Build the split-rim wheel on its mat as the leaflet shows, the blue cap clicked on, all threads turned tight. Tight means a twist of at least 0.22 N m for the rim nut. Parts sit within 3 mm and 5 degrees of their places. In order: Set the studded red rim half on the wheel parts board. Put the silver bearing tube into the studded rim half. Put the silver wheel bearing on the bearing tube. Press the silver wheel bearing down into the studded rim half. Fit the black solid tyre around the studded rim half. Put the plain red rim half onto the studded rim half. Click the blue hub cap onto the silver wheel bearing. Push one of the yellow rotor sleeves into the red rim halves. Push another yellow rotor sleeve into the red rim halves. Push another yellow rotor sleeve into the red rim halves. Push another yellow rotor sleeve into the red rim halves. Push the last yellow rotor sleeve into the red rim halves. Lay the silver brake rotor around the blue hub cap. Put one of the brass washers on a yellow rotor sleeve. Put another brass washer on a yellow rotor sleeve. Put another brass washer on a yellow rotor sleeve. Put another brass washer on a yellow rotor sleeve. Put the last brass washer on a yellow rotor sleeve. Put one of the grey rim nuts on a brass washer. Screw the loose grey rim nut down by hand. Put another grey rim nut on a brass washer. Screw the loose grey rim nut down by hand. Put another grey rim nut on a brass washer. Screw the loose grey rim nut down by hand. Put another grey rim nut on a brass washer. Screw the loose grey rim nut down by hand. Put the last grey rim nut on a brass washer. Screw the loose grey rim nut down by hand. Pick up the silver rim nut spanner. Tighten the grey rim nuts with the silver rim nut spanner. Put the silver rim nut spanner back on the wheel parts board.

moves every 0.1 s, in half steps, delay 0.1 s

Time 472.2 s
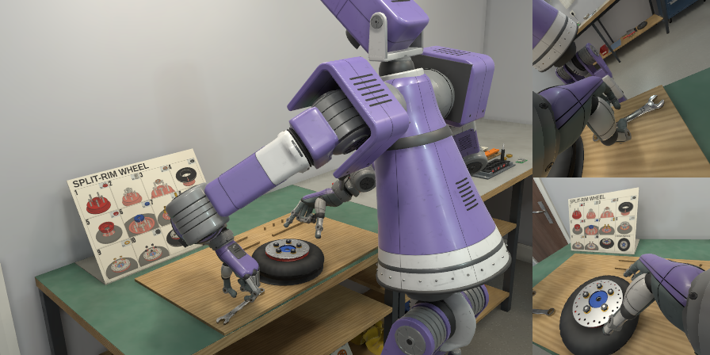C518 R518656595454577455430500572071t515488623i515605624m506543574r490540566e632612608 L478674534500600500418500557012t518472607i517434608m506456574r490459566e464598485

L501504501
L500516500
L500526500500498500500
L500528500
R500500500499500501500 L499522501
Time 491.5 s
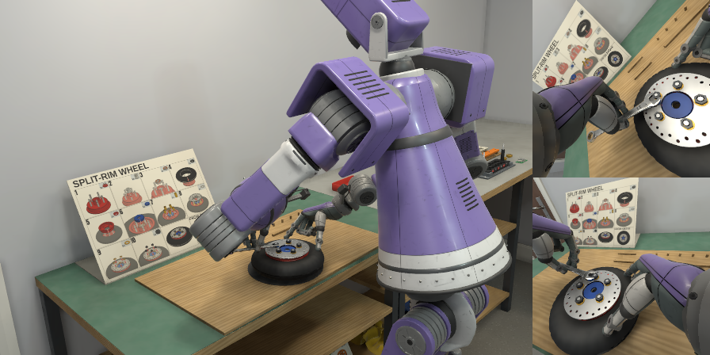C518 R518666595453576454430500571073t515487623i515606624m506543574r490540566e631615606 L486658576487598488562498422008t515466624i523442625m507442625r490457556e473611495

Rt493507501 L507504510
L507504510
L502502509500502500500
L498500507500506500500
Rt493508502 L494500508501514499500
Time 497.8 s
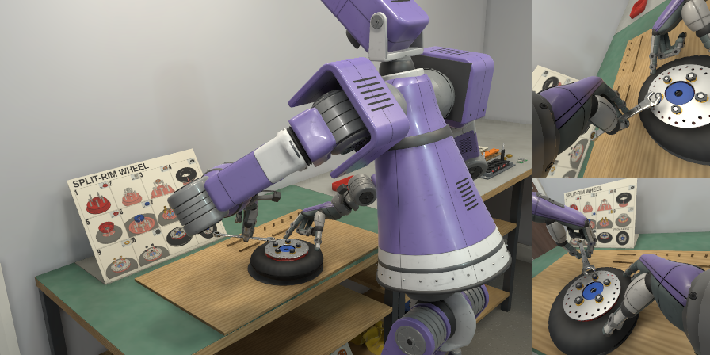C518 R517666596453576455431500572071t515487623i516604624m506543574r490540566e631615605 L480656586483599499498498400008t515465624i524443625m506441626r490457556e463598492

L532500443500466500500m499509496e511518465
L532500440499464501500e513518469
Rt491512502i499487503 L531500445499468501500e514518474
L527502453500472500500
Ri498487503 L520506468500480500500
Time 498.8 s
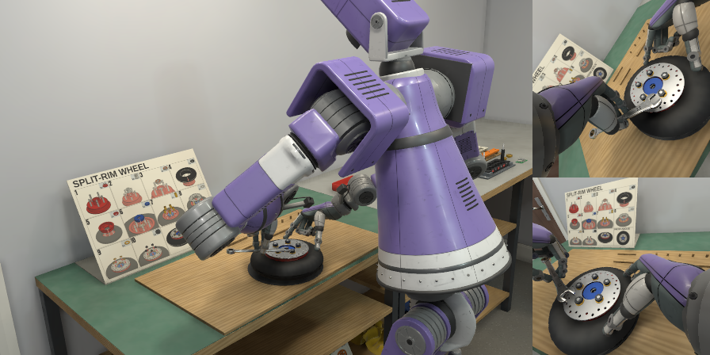C518 R517666596453576454430500572071t515487623i516604624m506543574r490540566e631615606 L491657569484599493532499405008t514465624i524443625m506441626r490457556e468605483

hold
R501516499i497487503 L500500500499498501500
L500500500500498503500
R501516499 L503502500501496504500
Ri498487502 L503502500501496504500
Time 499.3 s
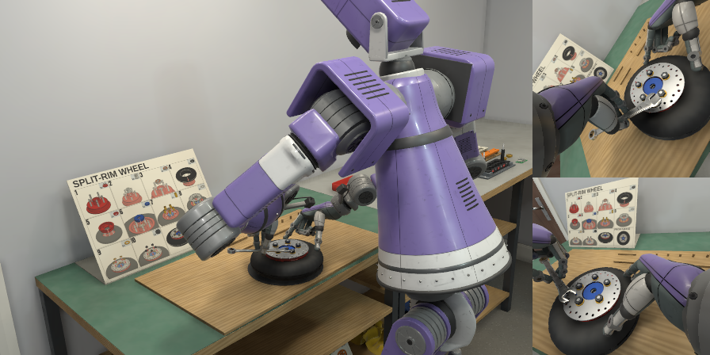C518 R517666596453576454430500572072t515487623i515604624m506543574r490540566e631615606 L491657569482598493534500406008t515465624i524443625m507442625r490457556e469606484

Ri498488502 L503502500501496504500
L500500500501496504500
Rt492514503 L501500501500496503500
Rt492515503i498487503 L501500501500496503500
L503502500501496504500
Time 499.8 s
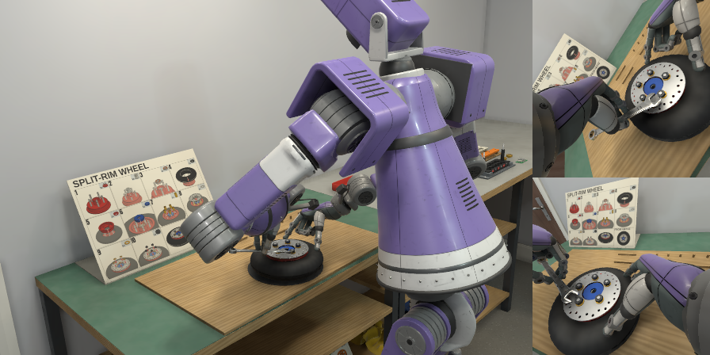C518 R517666596453576454430500571071t515487623i515604624m506543574r490540566e630615606 L491657569479598493537501407008t515465624i524443625m507442625r490457556e470607485

L503502500501496504500
L503502500501496504500
L500500500500498506500
L501500501500498503500
L501500501500498503500
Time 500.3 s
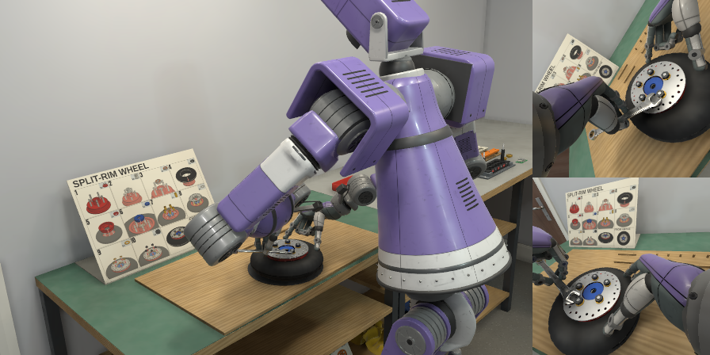C518 R517666596453576454430500571071t515487623i515603624m506543574r490540566e630615606 L492657569476597494540504408008t515465624i524443625m507442625r490457556e471609486

L501502501500498503500
Rt493515503 L503502503
L503502506
Rt493516503
L501500504
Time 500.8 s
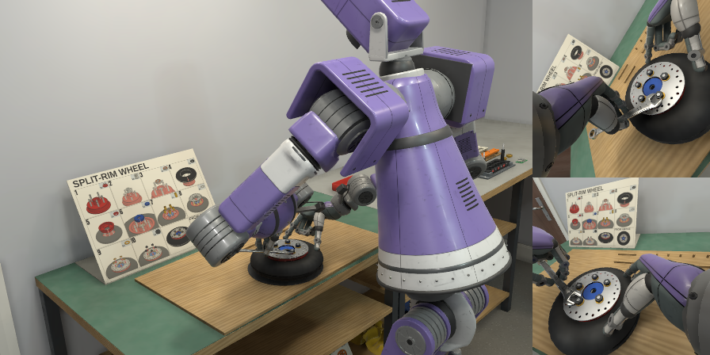C518 R517666596453576454430500571071t515487623i515604624m506543574r490540566e631615606 L492658570475597493540504409008t515466624i524443625m507442625r490457556e472610487

L501500501
L503500500
hold
L503502503
hold
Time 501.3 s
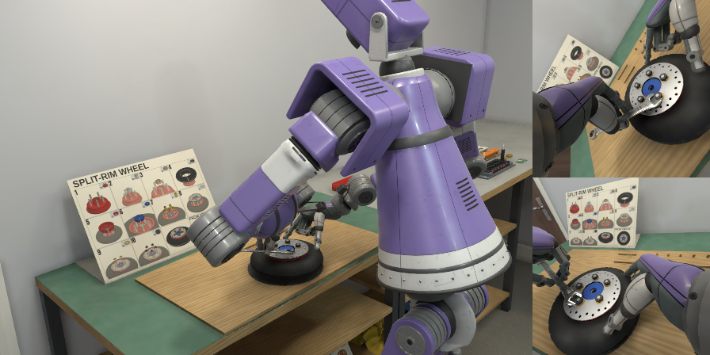C518 R517666596453576454430500571071t515487623i515604624m506543574r490540566e631615606 L493658570475597493540504409008t515465624i524443625m507442625r490457556e473611487

hold
hold
hold
L500500503
Lt504479492i497511496m499510495
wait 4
Rt493516503
hold
L500500500
hold
hold
Ri499487503
hold
hold
hold
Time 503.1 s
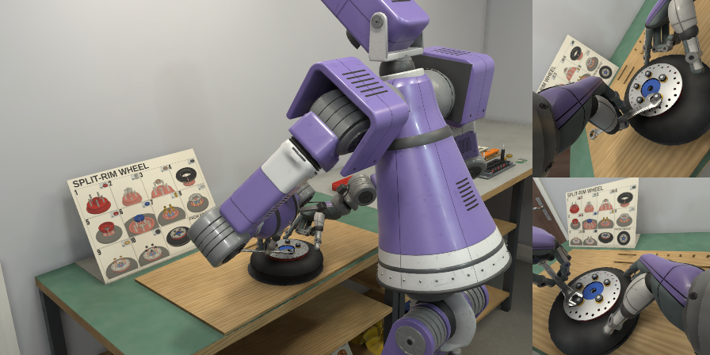C518 R517666596453576454430500571071t515488623i516604624m506543574r490540566e631615606 L493658570475597493540504409008t515466624i523443625m506442625r490457556e473611488

hold
hold
Rt493517503
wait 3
Ri498487503
hold
hold
R500516500 L500502503
L504502504
L508504506
Ri497488502 L507504507
hold
L500502506500506500500
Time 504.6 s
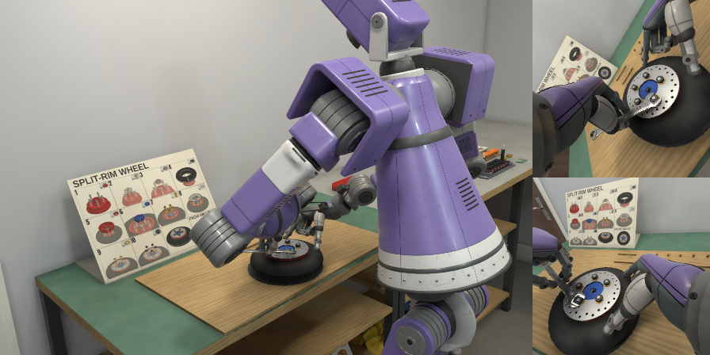C518 R517666596453576454430500571071t515487623i515603624m506543574r490540566e630615606 L495659571475597493540504409008t515466624i523443625m506442625r490457556e474612489

L498500510500516500500
Rt494517503 L495500515500526500500
L494500520501534499500e475470493
L495500521501536499500
Rt494516503 L496500522500536500500
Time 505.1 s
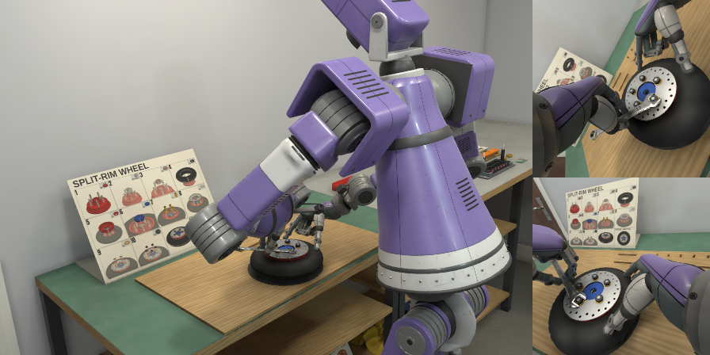C518 R517666596453576454430500571071t515487623i515604624m506543574r490540566e630615606 L494659574474597499521504402008t515466624i523443625m506442625r490457556e469606487

Rt494515503i499487503 L499500523500536500500
L501500521500532500500
Rt494514503 L501500518501524499500
Rt494514502 L501498513501514499500
Lt505478492i499509497
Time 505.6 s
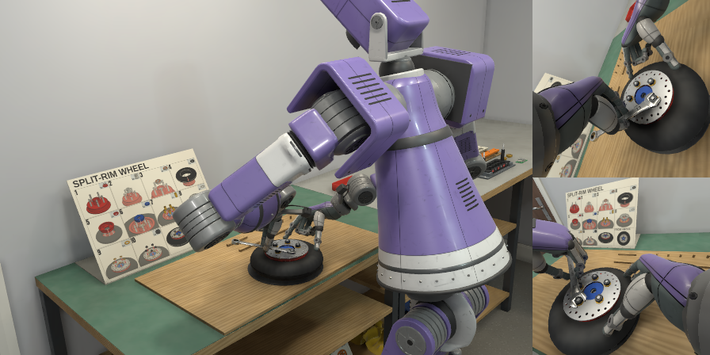C518 R517666596453576455430500571071t515487623i515603624m506543574r490540566e630615606 L493659579474597506494504400008t515467624i523444625m506443625r490457556e466602488

Rt493514502
Rt493513502
L501500504
hold
hold
Rt493512502
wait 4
Rt493511502
hold
hold
Ri499488502
Rt493511502
hold
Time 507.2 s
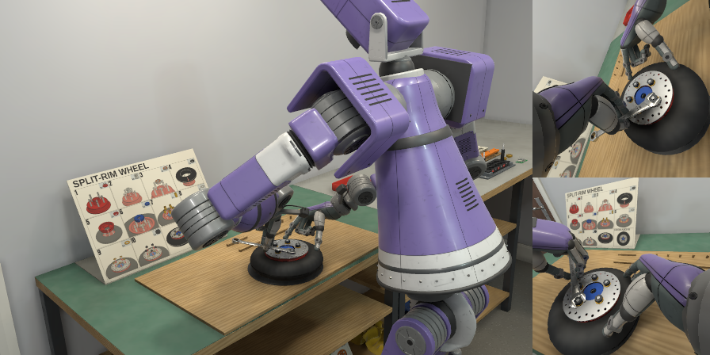C518 R517666596453576455430499572072t515486622i515603624m506543574r490540566e630615605 L493659579475597506493504400008t516467624i524444625m506443625r490457556e466602487

Rt493511502
Rt493510502
hold
hold
hold
Lt503478492m499508496
Rt492509501
hold
hold
Rt492508501
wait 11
Rt493507501
hold
Rt494507501
hold
Rt495507501
hold
Rt496507501
hold
Rt497506500
hold
hold
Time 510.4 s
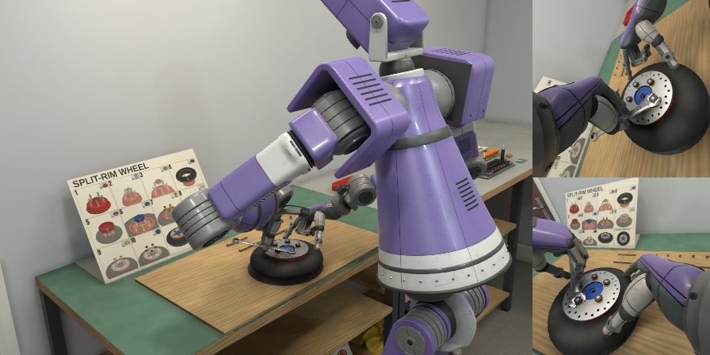C518 R517666596453576455430499571072t516486622i516603624m506543574r490540566e631615606 L493659579475597506493504400008t515467624i524444625m506443625r490457556e466602487

Ri498488503
hold
hold
Lt503478492i497510496
hold
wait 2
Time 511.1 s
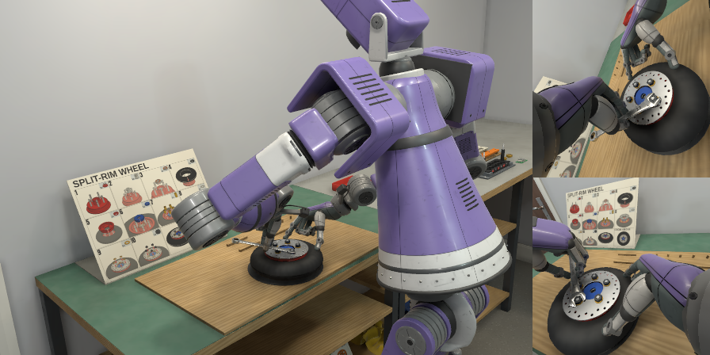C518 R517666596453576455430499571072t516486621i515603624m506543574r490540566e631615606 L493659579475597506493504400008t515467624i523444625m506443625r490457556e466602487

hold
Ri497488502
hold
hold
hold
hold
hold
hold
hold
hold
Rt496507501
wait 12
Ri498488502
hold
Rt495507501 Lt502478492m500507497
hold
hold
hold
R500516497 L502500511500514500500
R499516499 L502500517500524500500
L501498516500520500500
L501498510501508499500
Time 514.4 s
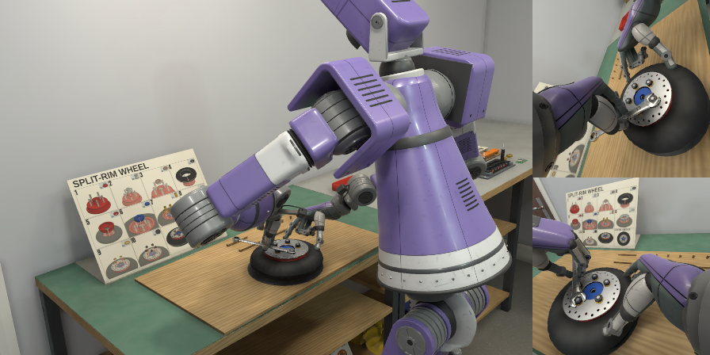C518 R517666596453576455430499571072t516486621i515602624m506543574r490540566e630615606 L494659580475597508483504402008t514467624i523444625m506444625r490457556e464600488

hold
hold
Ri500489503
Lt503477491i499508496
hold
Rt494506501
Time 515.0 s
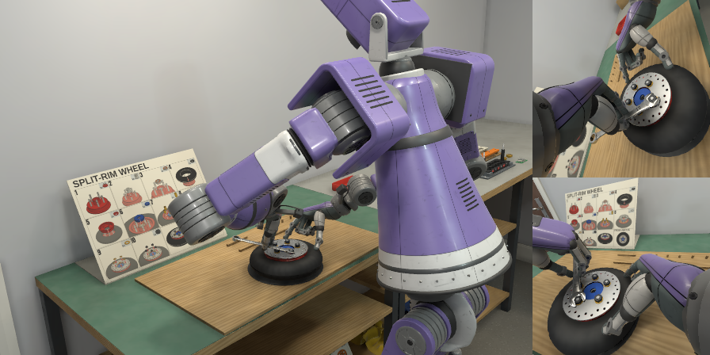C518 R517666596453576455431499572071t517487622i515602625m506543574r490540566e631616605 L493659581475597509481504402008t514468624i523444625m506444625r490457556e464599488

hold
Ri500489502
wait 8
Rt493506501
hold
Lt504476492i499507498
hold
hold
hold
Ri500489502
hold
hold
hold
hold
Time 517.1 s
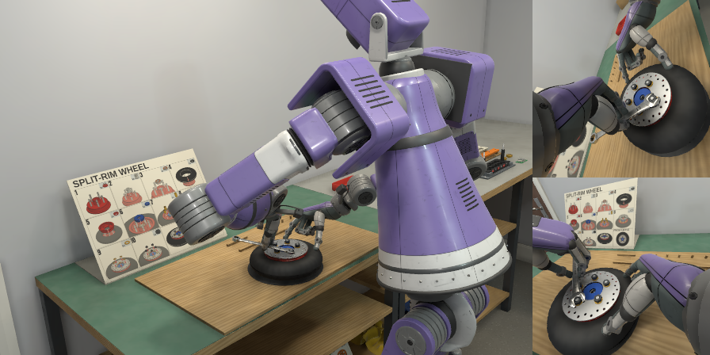C518 R517666596452576456431499572071t517487622i515602624m506543574r490540566e631616605 L493659581475597509481504402008t514468625i523444625m506444625r490457556e464599488

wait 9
Ri500489503
hold
Lt505475491m500505498
hold
L503500506
hold
Ri501489502
hold
hold
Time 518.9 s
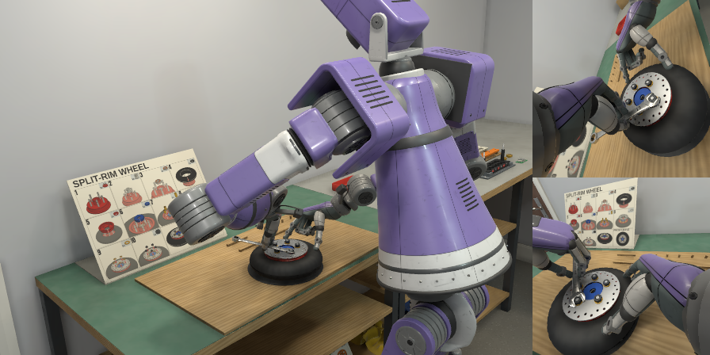C518 R517666596453576456431499572071t517487622i516602625m506543574r490540566e631616605 L493659581475597509481504402008t515468625i523444625m506444625r490457556e464599488

Ri500489502
Rt493506500
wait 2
Rt494506501
Ri499489503
hold
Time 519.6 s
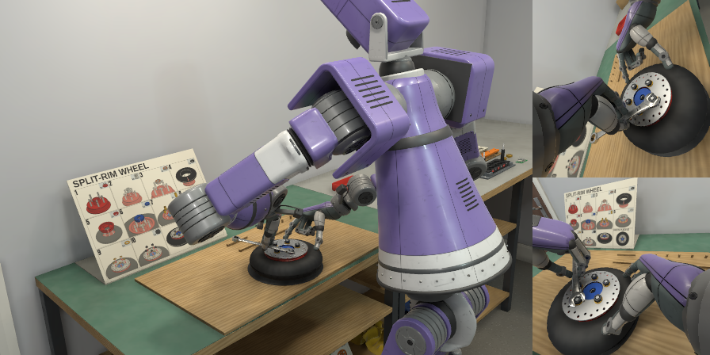C518 R517666596452576456431499572071t517486622i516602625m506543574r490540566e631616605 L493659581475597509481504402008t515468625i523444625m506444625r490457556e464599488

Rt494506501i499489502
hold
Ri499490502
hold
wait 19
Lt504475490i500506498
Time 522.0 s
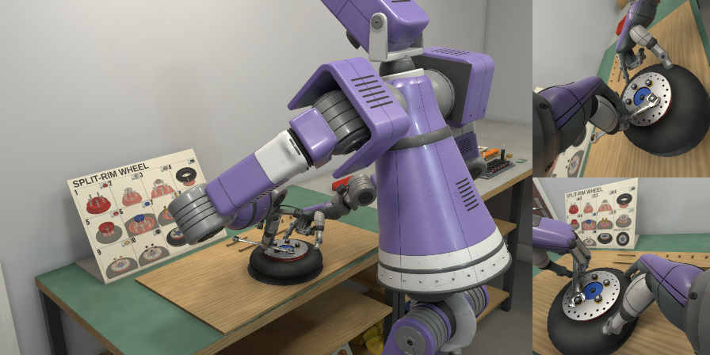C518 R517666596453576455431499572071t517487622i515602625m506543574r490540566e631615605 L493659581475597509481504402008t515467624i524444625m506444625r490457556e464599488

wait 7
Rt493506500
hold
hold
Rt494506501 L502500511500510500500
R499516499t494507501 L502500517500518500500
L504500519501520499500
L506498519501516499500m499503498
Ri501489502 L508498514501510499500m499502499
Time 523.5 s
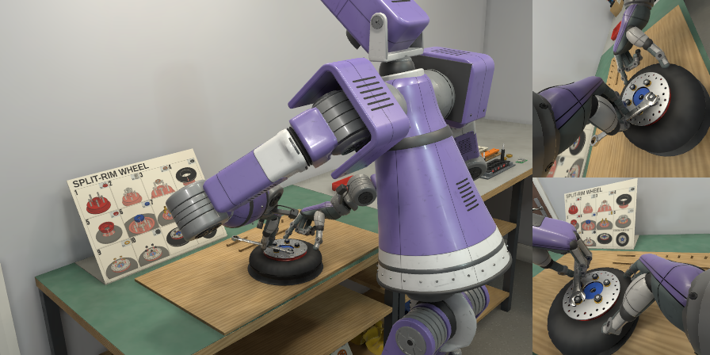C518 R517666596452576456431498572069t518488622i514602625m506543574r490540566e631616605 L493659582476596511470504405009t515469625i524445625m506446624r490457556e463597489

Rt493505501 Lm500501500
hold
Ri502489503 Lt505473490
hold
Rt492505500
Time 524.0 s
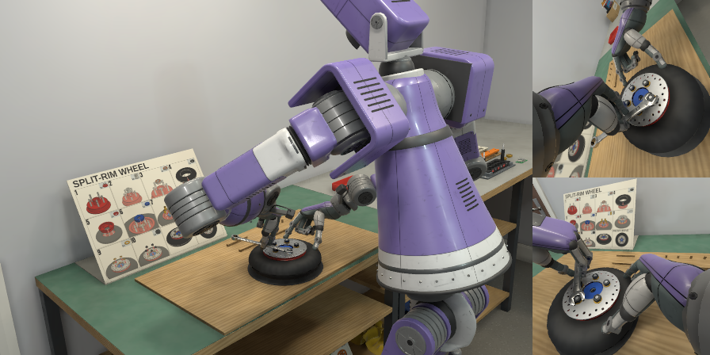C518 R517666597452576456431498573069t518488622i515601625m506543574r490540566e631616605 L493659583476596512468504405009t515469625i524445625m506446624r490457556e462596490

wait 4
Ri502489502
hold
hold
hold
Lm500500499
hold
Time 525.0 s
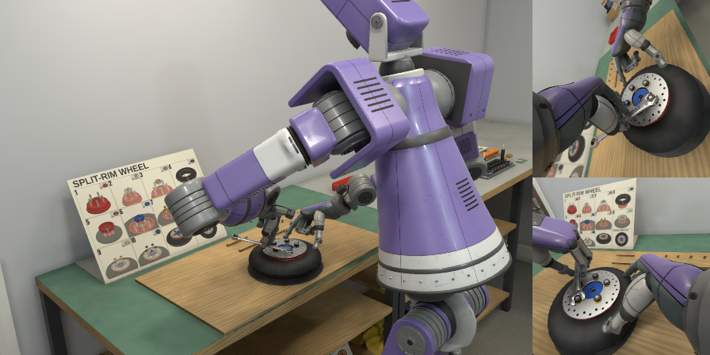C518 R517666597452576456431499573069t518489622i515602624m506543574r490540566e631616605 L493659583476596512468504405009t515469625i524445625m506445625r490457556e462596490

hold
hold
Lm500500501
hold
Ri502489503
Lm500501500
hold
hold
hold
hold
hold
hold
Lt506473490
hold
hold
hold
hold
Ri501489502
hold
hold
hold
Ri501489503
hold
hold
Rt492504500
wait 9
Rt491505500 Lt505473490
hold
hold
hold
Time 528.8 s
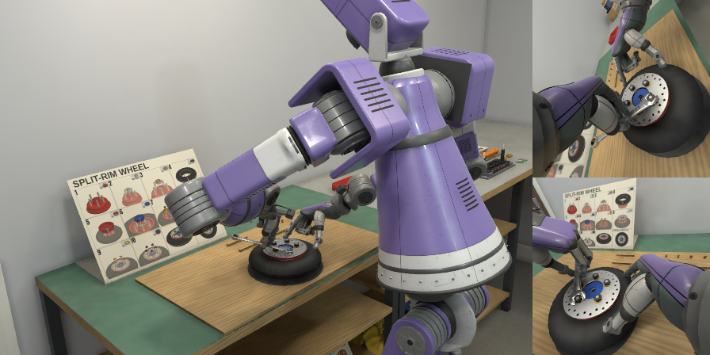C518 R517666597452576456431499573069t517489622i515602625m506543574r490540566e631616605 L493659583476596512468504405009t515469625i523445625m505445625r490457556e462596490

Lm499500500
Li498505498
hold
Lm501500500
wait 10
Lt505473490
hold
hold
hold
Li500504499
hold
hold
Li499505498
hold
hold
hold
hold
hold
Rt491504501
hold
hold
Rt491505500
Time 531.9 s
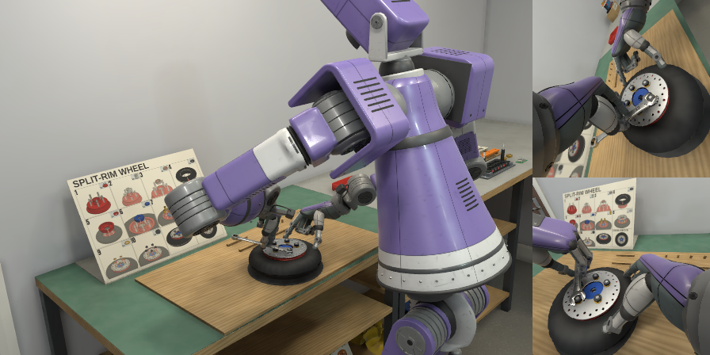C518 R517666597452576456431499573069t517488623i515602625m506543574r490540566e631616605 L493659583476596512468504405009t515469625i523445625m506445625r490457556e462596490

Ri502490502
hold
hold
hold
Rt492504500
hold
hold
hold
hold
hold
Rt492504500
hold
hold
hold
hold
hold
hold
hold
Rt493504500
hold
Lm499501499
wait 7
Lm500500501
hold
hold
Lm500501499
hold
hold
hold
hold
hold
Ri501489503
hold
hold
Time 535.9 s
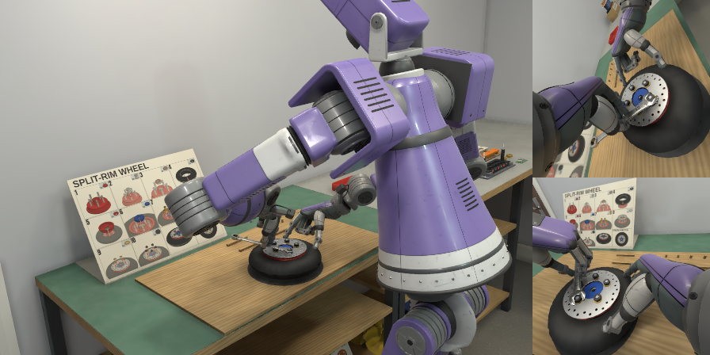C518 R517666597452576456431499573069t518489622i515602625m506543574r490540566e631616605 L493659583476596512468504405009t515469625i523445625m505445625r490457556e462596490

hold
hold
hold
Lt504473489
hold
hold
Lt505473490
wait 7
Rt492504500
hold
hold
hold
Rt492505501
hold
hold
Rt492504500
hold
hold
Li499506498
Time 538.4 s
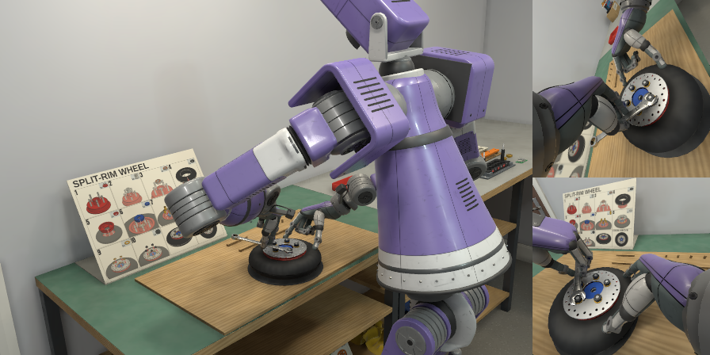C518 R517666597452576456431499573069t517489622i515602625m506543574r490540566e631616605 L493659583476596512468504405009t514468624i523444625m506445625r490457556e462596490

hold
hold
Rt493504500
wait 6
Ri502490502
hold
hold
Ri502489503
hold
hold
hold
Ri501489502
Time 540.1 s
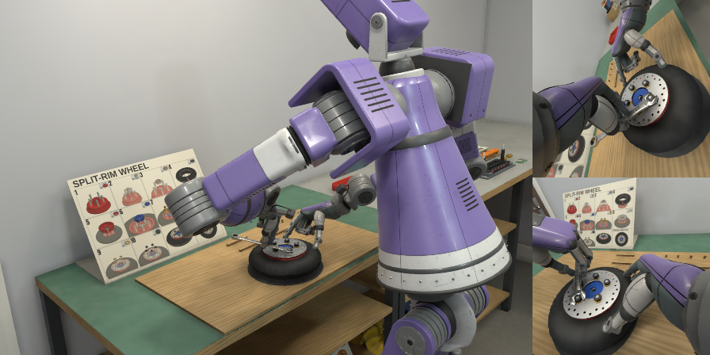C518 R517666597452576456431499573069t518489622i516602625m506543574r490540566e631616605 L493659583476596512468504405009t514468624i523444625m506445625r490457556e462596490

hold
R497518494 L507500507500498497500
L505500506500496497500
R499518496 L505500506501494499500
L504500504500494500500
L504500504500494500500t506474490
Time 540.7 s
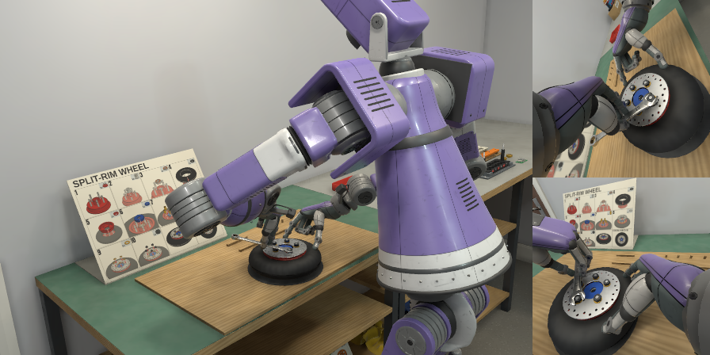C518 R517666597452576456431499573069t518488622i516602625m506543574r490540566e630615605 L493659583476596511471504404009t514468624i524444625m506444625r490457556e463597490

L503498506501494499500
Rt492505501 L501498504501494499500
L501498501500494500500
Ri500490502 L501500501500494500500i498507497
Rt492505500 L500500503500494500500
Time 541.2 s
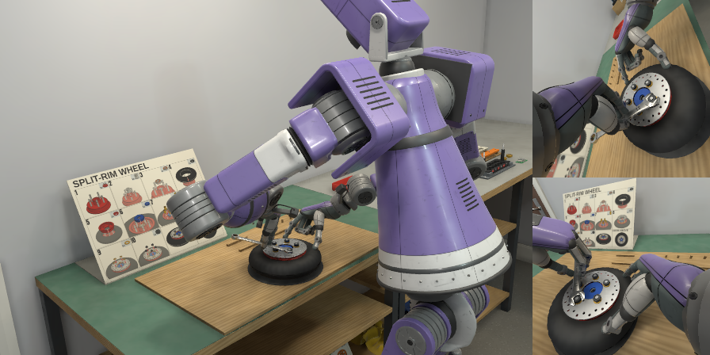C518 R517666597452576456431499573070t518488622i516601625m506543574r490540566e630616605 L493658582475596510476504403008t515466624i524443626m506443625r490457556e464598489

L500500503500492497500
L499500501499492499500e500498503
L497500503500494500500
Rt492505501 L497504503500494500500t501487495i499507498m500508496
Ri499489503 L496504501500492500500t501486494
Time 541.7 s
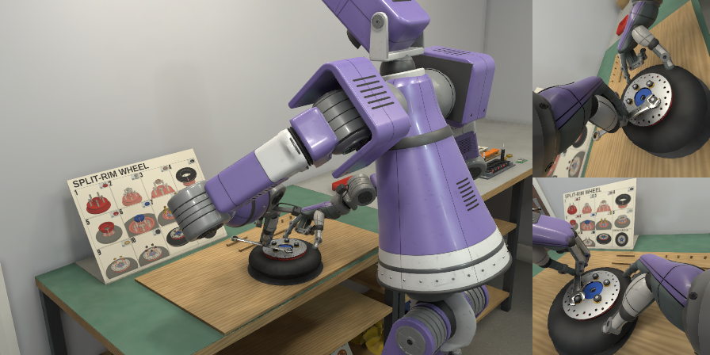C518 R517666597452576456431499572069t518488622i516602624m506543574r490540566e630615605 L493658582476597509481504402000t517459622i522447624m506443625r490457556e464598489

L493504501i499507497m500509495
Rt492505500i499490502 L485502498500496500500t501485494
L476498500
L471490510499496501500
L474484524499496501500
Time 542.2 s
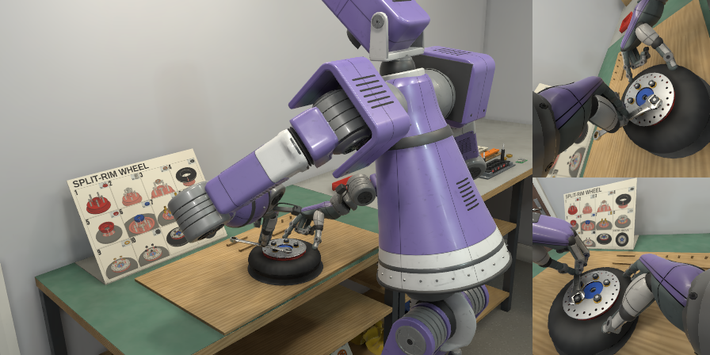C518 R516666597452576455431499572069t518489622i516602625m506543574r490540566e630615606 L490657582476597508485505401000t517458622i523447624m506449622r490457556e463598489

Rt493505501 L480488552500492500500t501487495i499508498m500502500
Rt493505501 L485498566500490500500t501488495
L492506559500492500500t499506503i501499501m500496504r500503510
R503516494t493505500i498489502 L496512537500494500500t499503503i501502501m500500503
L498508515
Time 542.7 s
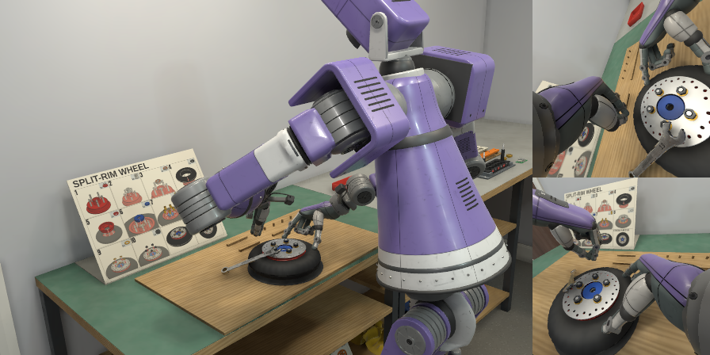C518 R516666597452576455430499572069t518488622i517602625m506543574r490540566e630615606 L486656595475597506491504400000t516458623i523447625m506449624r490460561e465600500

Lt499498501i500503500
Lt500492497i498506498m500504498r500499500
Ri497489502 Lt501485495i498508497m500507497r500500497
Lt501489495i498506497m500505497
R500500500500500500500 Lt500497499i499502499m500501499r500500497
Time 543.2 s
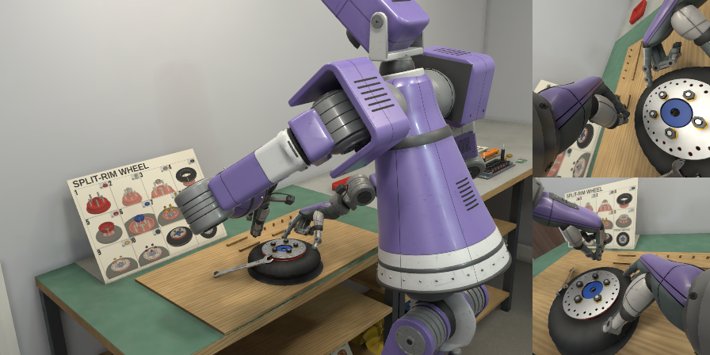C518 R516666597453576455430499572069t518489622i516602625m506543574r490540566e630615606 L486657596475597506492504400000t516457624i524450626m507450625r490460564e465600501

Lt500498499r500500497
Lt500496499
Lt500496499r500499498
hold
hold
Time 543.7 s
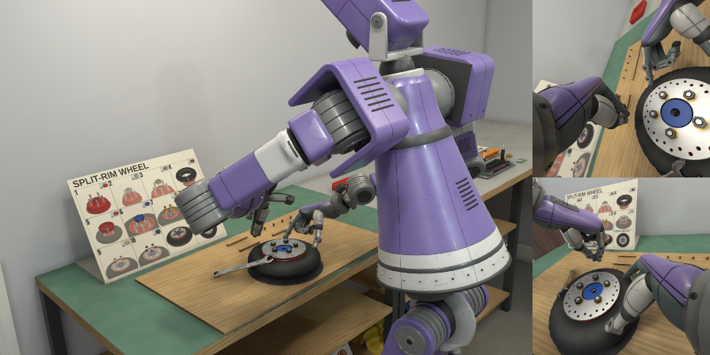C518 R516665597452575455430499572065t514490622i514597625m506543574r490540566e630615606 L486657596475597506492504400000t515458624i524449626m506449625r490459560e465600501

Rt497502500i500493501
Lt500497499m499502500
Ri501493501
Rt498502501
Lt500496499m500502499
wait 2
Rt498502500 L500500500r500500501
hold
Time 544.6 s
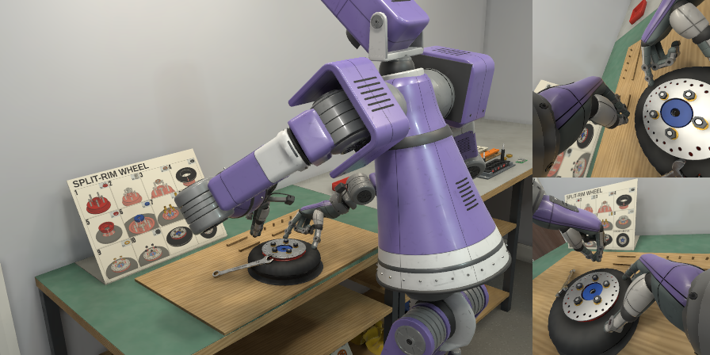C518 R516665597452575455430499572064t515491623i515597626m506543574r490540566e630615606 L486657596475597506492504400000t515458624i524449626m506450625r490459561e465600501

Ri500495502
Ri501495502
Ri501495501
Rt499501500i501496500
Ri500498500
hold
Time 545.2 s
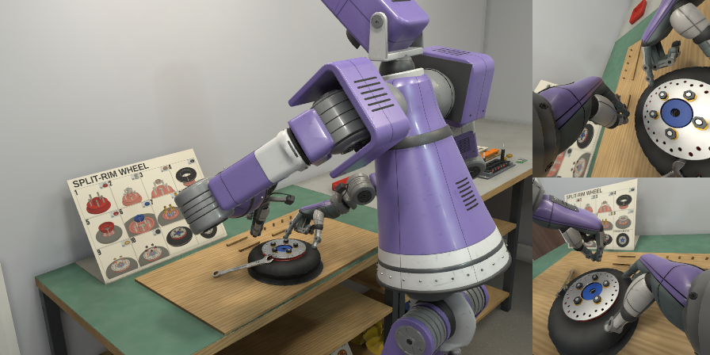C518 R516665597452576455430499572064t515491623i516597626m506543574r490540566e630615606 L486657596475597506492504400000t515458624i524449626m506450625r490459561e465600501

hold
Rt499502500
Ri500498500
hold
R499506499t499501500
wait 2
Ri499497501
hold
Ri499497501
hold
